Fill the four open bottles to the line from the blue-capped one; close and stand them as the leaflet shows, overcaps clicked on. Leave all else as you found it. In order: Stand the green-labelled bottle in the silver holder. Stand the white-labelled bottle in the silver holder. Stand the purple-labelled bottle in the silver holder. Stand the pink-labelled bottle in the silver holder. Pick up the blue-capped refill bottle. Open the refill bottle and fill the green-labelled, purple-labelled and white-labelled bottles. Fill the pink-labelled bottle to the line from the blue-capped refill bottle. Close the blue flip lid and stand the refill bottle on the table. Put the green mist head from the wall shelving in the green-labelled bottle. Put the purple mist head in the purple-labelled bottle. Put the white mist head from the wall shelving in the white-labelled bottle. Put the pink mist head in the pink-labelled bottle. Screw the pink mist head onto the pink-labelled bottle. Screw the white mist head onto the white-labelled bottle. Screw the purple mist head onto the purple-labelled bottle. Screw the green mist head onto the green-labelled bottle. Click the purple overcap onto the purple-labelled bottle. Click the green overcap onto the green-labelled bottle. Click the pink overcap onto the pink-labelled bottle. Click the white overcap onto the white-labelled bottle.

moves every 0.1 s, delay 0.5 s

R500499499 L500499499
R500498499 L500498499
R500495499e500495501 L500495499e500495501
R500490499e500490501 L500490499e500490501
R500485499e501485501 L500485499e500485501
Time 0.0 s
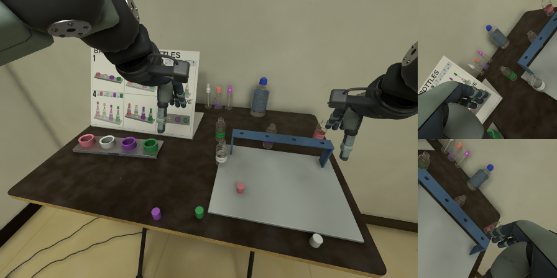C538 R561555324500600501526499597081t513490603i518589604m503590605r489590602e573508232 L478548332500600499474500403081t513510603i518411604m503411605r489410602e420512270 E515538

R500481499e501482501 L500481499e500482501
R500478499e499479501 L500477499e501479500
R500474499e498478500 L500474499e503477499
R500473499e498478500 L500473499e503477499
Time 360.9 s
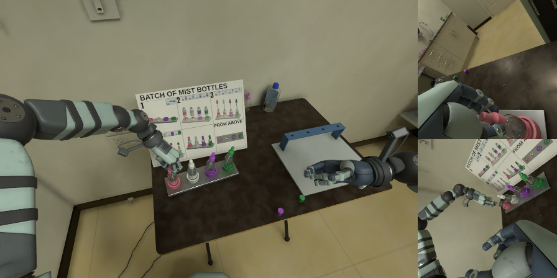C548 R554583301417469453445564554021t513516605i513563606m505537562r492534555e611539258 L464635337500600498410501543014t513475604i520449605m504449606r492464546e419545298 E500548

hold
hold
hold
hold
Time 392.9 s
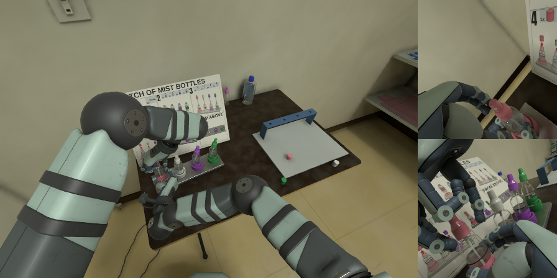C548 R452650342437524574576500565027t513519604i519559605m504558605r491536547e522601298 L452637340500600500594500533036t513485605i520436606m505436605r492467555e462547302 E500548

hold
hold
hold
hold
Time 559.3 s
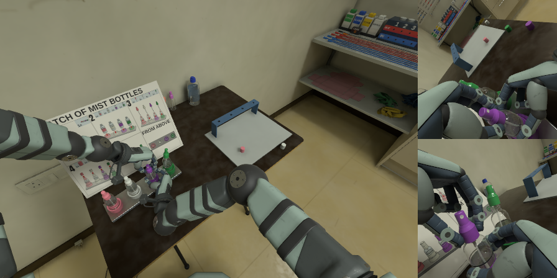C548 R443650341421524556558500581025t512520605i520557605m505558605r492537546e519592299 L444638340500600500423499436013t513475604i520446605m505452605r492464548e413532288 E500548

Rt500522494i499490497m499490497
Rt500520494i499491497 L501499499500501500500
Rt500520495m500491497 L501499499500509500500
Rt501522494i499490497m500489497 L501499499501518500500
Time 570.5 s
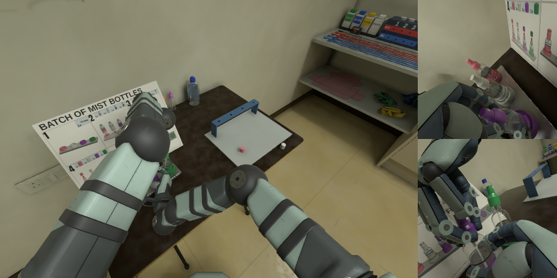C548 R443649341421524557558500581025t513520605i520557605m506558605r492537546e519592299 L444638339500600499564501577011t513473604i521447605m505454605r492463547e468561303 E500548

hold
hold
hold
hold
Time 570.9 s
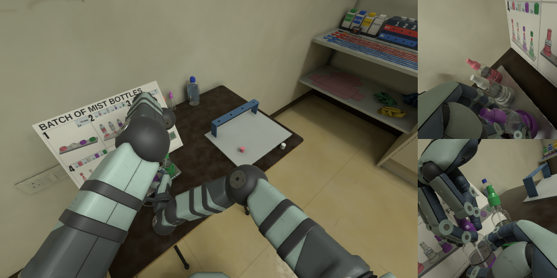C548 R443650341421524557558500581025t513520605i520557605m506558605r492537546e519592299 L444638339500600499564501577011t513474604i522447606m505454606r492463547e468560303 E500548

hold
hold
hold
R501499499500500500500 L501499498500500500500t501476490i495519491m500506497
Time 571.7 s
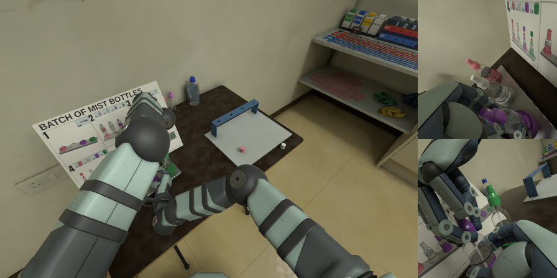C548 R443650341421524557558500581025t513520605i520557605m506558605r492537546e519592299 L444638339500600499564501577011t513474604i522447606m505454606r492463547e468560303 E500548

hold
hold
L500499499
Rt499520494i499490497m499490497 Lt499482494i498515495m500504498
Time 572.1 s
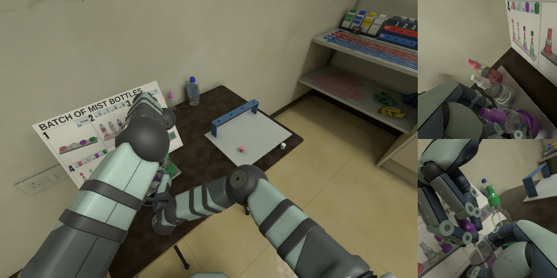C548 R443649341421525557559501581025t512520605i520557605m506558605r492537546e519592299 L444638339500600499564501576011t514474604i517447605m505454606r492463547e468561304 E500548

R502500498501499500500t499507498i500497499m500497499 L500499500501500500500t500494498i499505498m500502499
R503500497t500499500i500501500m501500500 L500498501t500501500i500499500m500499500
R502499497501499500500m500501500
Rt499500500i499500500 Lm500499500
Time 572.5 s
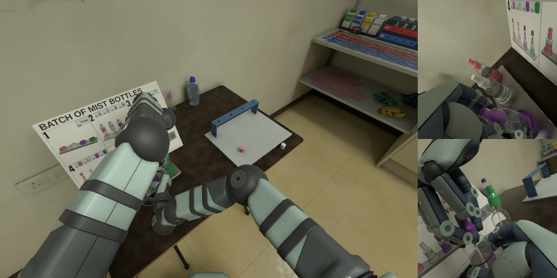C548 R443649341422525557559501581025t512520605i520557605m506558605r492537546e519592299 L444638339500600499564501577011t514473604i519446605m505454606r492463547e468561304 E500548

Rt499500500m500501500 Lt500501500i500500499
Rt499498500i500501500m500503500 Lt500503500i500498500m500497500
R501499498t499494499i500505499m500506499r500499503 Lt499507500i500494500m500491499r500501502
Rt499491499i500510499m500509499r500498505 Lt499508500i500490500m500484499r500501504
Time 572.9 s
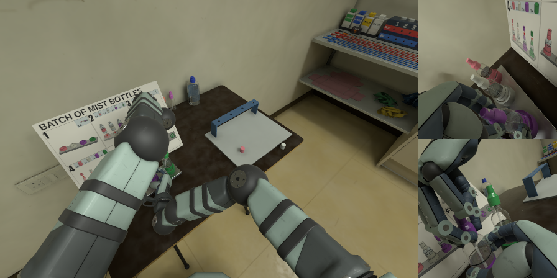C548 R443650341421525556558501581029t513518605i521559606m506559606r492537546e519592299 L444638340500600499564501577014t514475605i519444606m505452606r492463547e468560304 E500548

R501499499t500491500i500512500m500510500r500498506 Lt499510500i501490500m500484499r500501504
Rt500493500m500508500r500499505 Lt500510500i501490500m500487500r500501505
Rr500499504 Lt500510500i501491500m500491500r500501504
Lt500506500i500495500r500501504
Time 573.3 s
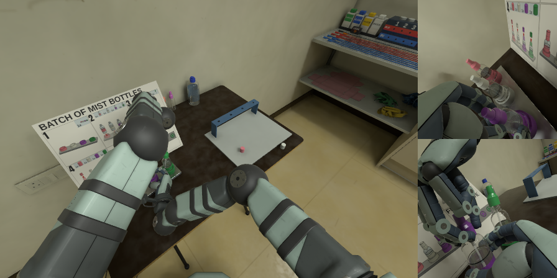C548 R443650341421525556558500582033t513516605i520561606m506562606r492536546e519592299 L444638340500600499564501577018t514477605i519443605m505450606r492463547e468560304 E500548

hold
Rr500500501 Li500501500
R501499499 Le500498500
hold
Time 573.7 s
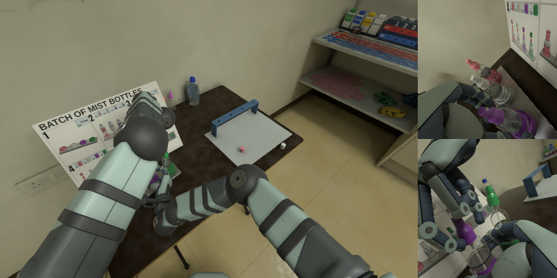C548 R443650341421524556558500582053t512507605i520573605m506572605r492534553e519592299 L444638340500600499564501577042t513487605i520432606m505434605r492465551e467560304 E500548

L501498498i500501500
R502499499 L501498498
R502499498 L500498498
R504498497 L500497498500498500500
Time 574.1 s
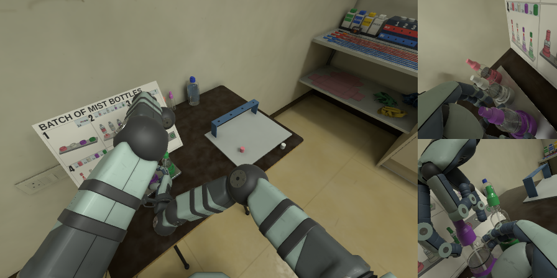C548 R443650341421524556558500582056t512505604i520574605m506574605r492534555e519592299 L444638340500600499564501577053t513493605i520427606m505429605r492466555e468560303 E500548

R515494490 L500494498500490500500
R528490484 L500491498501480500500
R541490493500497500500 L500490499501469500500
R550491507500495500500 L500489499501461500500
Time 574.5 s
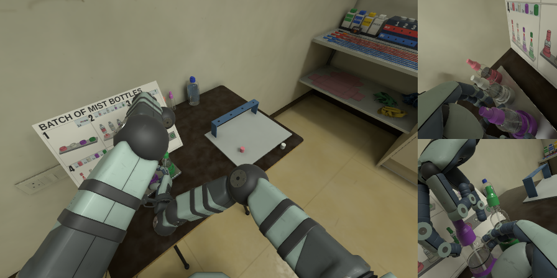C548 R444650341421524556558500582056t512505604i520574605m506574605r492534555e519592299 L444638340500600499564501577052t513493605i520428606m505429605r492466555e468559303 E500548

R548495518500494500500 L500488499501456500500
R539497523500494500500 L501488498500453499500
R524498517500496500500 L503488500500452499500
L504488502501452499500
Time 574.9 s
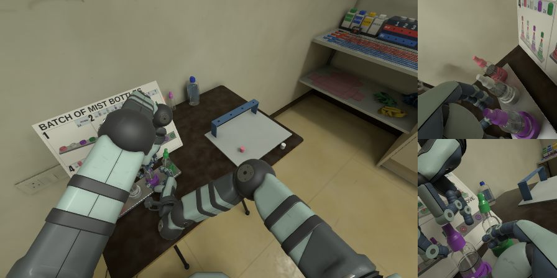C548 R450647337421525556558500582056t512505604i520574605m506574605r492534555e524589302 L444636340500600500552501585052t513493605i520428606m505429605r492466555e460556305 E500548

L505489503501453500500
R501499499 L505489503501454500500
L507490504501453500500
L508491505500452499500
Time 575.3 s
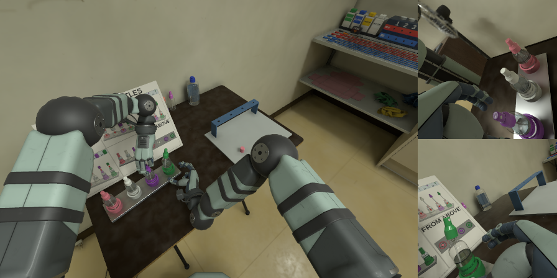C548 R468645343416524549550500586056t512505604i520574605m506574605r492534555e529573306 L444631340499600500491500600052t513493605i520428606m505429605r492466555e438551305 E500548

L509495507500453499500
L510498509501453500500e484484483
L511499510501453500500
L511499510501453500500
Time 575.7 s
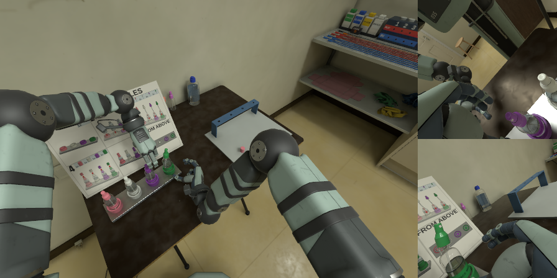C548 R470645345415524548549500587056t512505604i520574605m506574605r492534555e529570306 L446626341499600500428499570052t513493605i520428606m505429605r492466555e424544299 E500548

L511500509501453500500
L510501508501452500500
L508503506501453500500
L507504506501453500500
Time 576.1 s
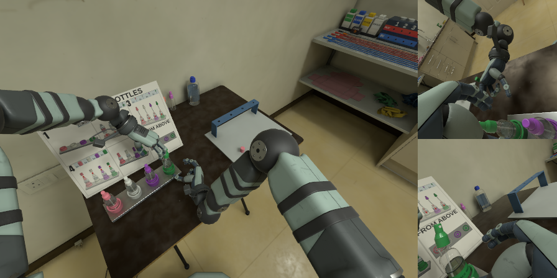C548 R471645345415524548549500587056t512505604i520574605m506574605r492534555e529570306 L450624345500600499400500505052t513493605i520428606m505429605r492466555e416536292 E500548

L507505505501452500500
L507504505501452500500
L506503503501453500500
L504502502501452500500
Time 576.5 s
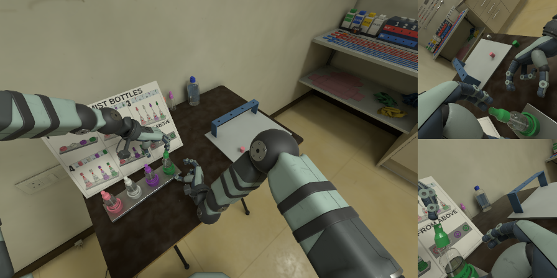C548 R471645345415524548549500587056t512505604i520574605m506574605r492534555e529570306 L454625349500600499421499439052t513493605i520428606m505429605r492466555e415529286 E500548

L503500500501452500500
L502499500500452500500
L501500499500452500500
L501500499501452500500
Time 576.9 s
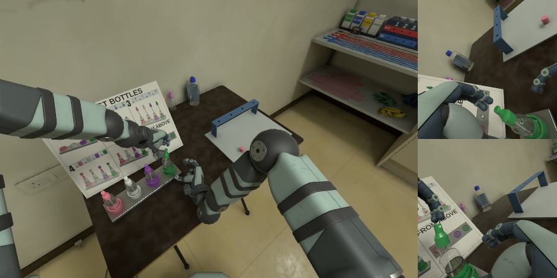C548 R470645345416524548549500587056t512505604i520574605m506574605r492534555e529570306 L456627352500600499480499402052t513493605i520428606m505429605r492466555e427525288 E500548

L501500499501452500500
L502499499500454500500
L502499498500469499500
L501500498500487500500
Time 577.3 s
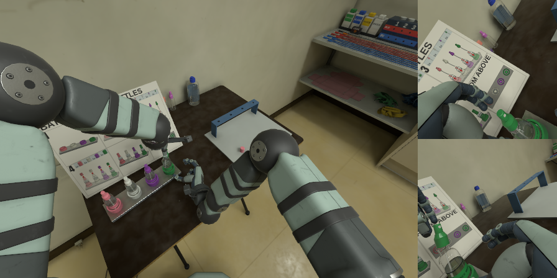C548 R470645345415524548549500587056t512505604i520574605m506574605r492534555e529571306 L457628352500600499548499412052t513493605i520428606m505429605r492466555e447527292 E500548

hold
hold
hold
hold
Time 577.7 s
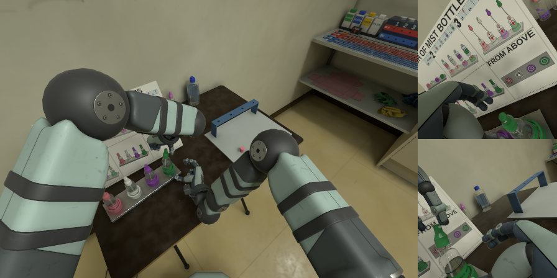C548 R470645345415524548549500587056t512505604i520574605m506574605r492534555e529570306 L457628353500600500594500465052t513493605i520428606m505429605r492466555e461537297 E500548

hold
L499499499
hold
hold
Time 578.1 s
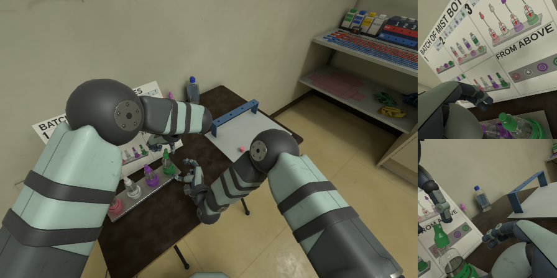C548 R470645345415524548549500587056t512505604i520574605m506574605r492534555e529570306 L457628352500600500597500476052t513493605i520428606m505429605r492466555e463539298 E500548

L500500499
hold
hold
hold
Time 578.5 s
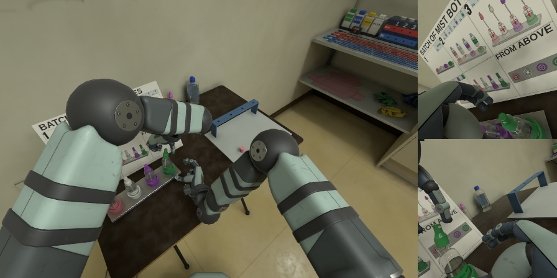C548 R470645345415524548549500587056t512505604i520574605m506574605r492534555e529570306 L457628352500600500597500476052t513493605i520428606m505429605r492466555e463539297 E500548

hold
hold
hold
hold
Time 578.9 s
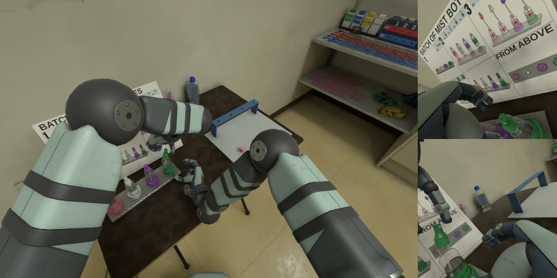C548 R470645345415524548549500587056t512505604i520574605m506574605r492534555e529570306 L457628352500600500597500476052t513493605i520428606m505429605r492466555e463539298 E500548

hold
hold
hold
hold
